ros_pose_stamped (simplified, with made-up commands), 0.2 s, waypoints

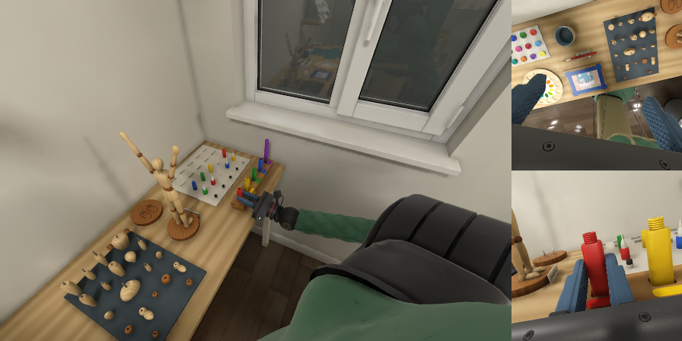R 598 -333 846, 87 48 15, 48 -88 0, 21. L 562 309 1411, 0 0 -100, 0 -100 0, 110. Base. Head -37 43. Camera 122 -49 1512, 58 -43 -69, -60 -80 0
right_pose: {position: {x: 0.5978, y: -0.3334, z: 0.8456}, orientation: {x: -0.631, y: -0.163, z: -0.735, w: 0.188}}
right_gripper: {position: 0.0212}
left_pose: {position: {x: 0.5621, y: 0.3091, z: 1.4108}, orientation: {x: 1.000, y: 0.000, z: -0.001, w: 0.000}}
left_gripper: {position: 0.1100}
base: {forward: 0.0000, left: 0.0000, turn_left: 0.000}
head: {pan: -0.640, tilt: 0.759}

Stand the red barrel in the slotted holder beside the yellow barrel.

right_pose: {position: {x: 0.5985, y: -0.3336, z: 0.8433}, orientation: {x: -0.634, y: -0.163, z: -0.733, w: 0.187}}
right_gripper: {position: 0.0343}
left_pose: {position: {x: 0.5625, y: 0.3090, z: 1.4108}, orientation: {x: 1.000, y: 0.000, z: -0.001, w: 0.000}}
base: {forward: 0.0001, left: 0.0000, turn_left: 0.000}
